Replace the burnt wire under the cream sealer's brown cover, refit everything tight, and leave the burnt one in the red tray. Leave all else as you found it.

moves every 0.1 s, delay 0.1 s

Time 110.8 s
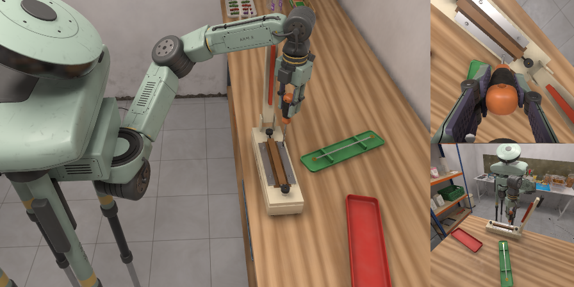C543 R551665464500600500417500555031e470636485

R504502500500443500500e499494496
R504502501499444499500
R505502502500444499500
R504502502500442499500e501502501
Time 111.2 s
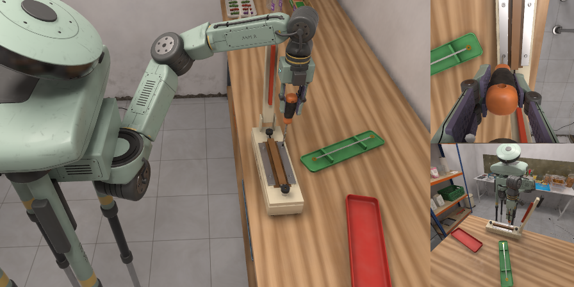C543 R552665464500600500401500484031e470633484

R504502503500442499500e502503501
R503502503499444499500e501503502
R502502503500443499500
R501502504500444499500e499503502
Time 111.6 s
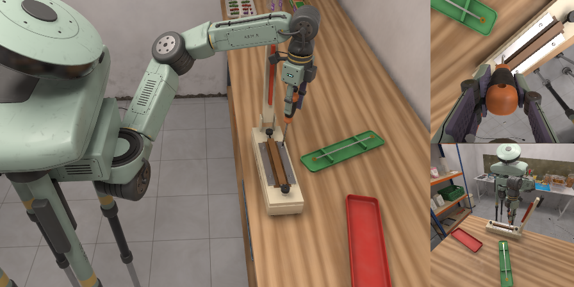C543 R554665466499600500449500414031e470633483

R501502504500444499500e498503502
R500502504500444499500e498503503
R499502503500443499500e496501502
R498502503500444499500e497504504
